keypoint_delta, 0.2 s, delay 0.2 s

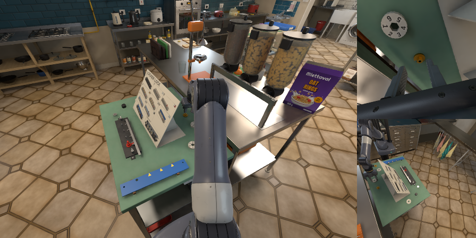R 66 603 751, -10 93 35, -96 1 -29, 40. Base. Camera 693, 0 67 74, 100 0 0

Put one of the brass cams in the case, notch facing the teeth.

R494504519502497505500496509
